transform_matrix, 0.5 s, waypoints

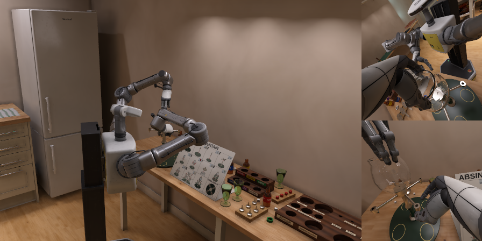R 377 263 1045, -11 70 -71, 99 15 0, 22, tips 14 24 134, 16 78 135, 7 47 79, -11 43 71. L 413 380 1174, 0 0 -100, 28 96 -1, 82, tips 11 -3 134, 26 -101 135, 7 -101 135, -11 -47 60. Base. Camera -147 -1698 1782, 30 91 -30, 95 -30 3
right matrix: -0.105 0.989 -0.106 0.377 0.702 0.149 0.696 0.263 0.704 -0.001 -0.710 1.045; gripper: 0.022; thumb: 0.014 0.024 0.134; index: 0.016 0.078 0.135; middle: 0.007 0.047 0.079; ring: -0.011 0.043 0.071
left matrix: -0.959 0.282 -0.003 0.413 0.282 0.959 -0.005 0.380 0.002 -0.005 -1.000 1.174; gripper: 0.082; thumb: 0.011 -0.003 0.134; index: 0.026 -0.101 0.135; middle: 0.007 -0.101 0.135; ring: -0.011 -0.047 0.060
base: 0.000 0.000 0.000

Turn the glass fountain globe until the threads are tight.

right matrix: -0.101 0.990 -0.100 0.375 0.708 0.142 0.692 0.275 0.699 -0.001 -0.715 1.033; gripper: 0.017; thumb: 0.015 0.028 0.134; index: 0.016 0.073 0.135; middle: 0.007 0.047 0.080
left matrix: -0.882 -0.471 -0.003 0.413 -0.471 0.882 -0.009 0.380 0.007 -0.007 -1.000 1.175; gripper: 0.091; thumb: 0.010 0.002 0.134; index: 0.026 -0.105 0.135; middle: 0.007 -0.105 0.135; ring: -0.011 -0.044 0.067
